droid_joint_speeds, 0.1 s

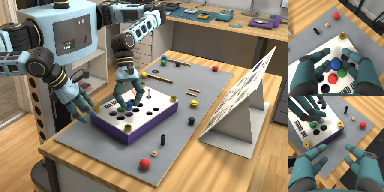R joints 96 82 -89 119 -76 65 -108, 468 -247 149, 32 43 -84, 81 -59 0, 44, tips 18 -30 131, 19 30 131, -19 30 131, -19 -30 131. L joints 101 14 -99 97 -105 62 -37, 511 -86 122, 43 -31 -85, -58 -81 0, 26, tips 19 22 131, 19 -21 131, -19 -22 131, -19 22 131. Torso joints 657. Base. Camera 1082 -743 679, -52 68 -52, 78 63 3

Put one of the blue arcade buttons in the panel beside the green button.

[0.00, 0.00, 0.00, 0.00, 0.00, 0.00, 0.00, 0.61, 0.000, 0.000, 0.000, 0.000, 0.000, 0.000, 0.000, 0.000, 0.000, 0.000, 0.000, 0.000, 0.00, 0.00, 0.00, 0.00, 0.00, 0.00, 0.00, 0.76, 0.000, 0.000, 0.000, 0.000, 0.000, 0.000, 0.000, 0.000, 0.000, 0.000, -0.015, 0.002, 0.000, 0.000, 0.000, 0.00]
